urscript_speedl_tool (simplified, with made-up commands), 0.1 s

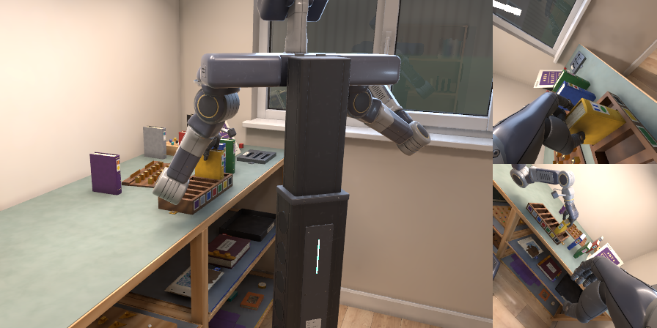R 314 326 1724, -4 99 14, -98 -7 18, 42, tips 15 18 124, 21 75 125, 4 75 125, -12 76 122, -28 78 109. L -139 454 1692, -28 94 21, -34 11 -93, 13, tips 17 -28 124, 24 -69 126, 7 -45 63, -10 -43 56, -22 -41 51. Base. Camera 590, 0 28 96, 100 -2 0

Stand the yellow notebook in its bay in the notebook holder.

right: speedl(in_tool([0.003, -0.002, -0.001, 0.00, 0.00, 0.00]), a=5)
right: rq_move(143)
right: set_thumb([0.000, 0.000, 0.000])
right: set_index([0.000, 0.000, 0.000])
right: set_middle([0.000, 0.000, 0.000])
right: set_ring([0.000, 0.000, 0.000])
right: set_little([0.000, 0.000, 0.000])
left: speedl(in_tool([0.002, 0.007, 0.001, 0.04, -0.04, 0.02]), a=5)
left: rq_move(218)
left: set_thumb([0.006, 0.014, 0.002])
left: set_index([-0.005, -0.017, 0.001])
left: set_middle([0.000, 0.000, 0.000])
left: set_ring([0.000, 0.000, 0.000])
left: set_little([0.000, 0.000, 0.000])
set_base([0.000, 0.000, 0.00])
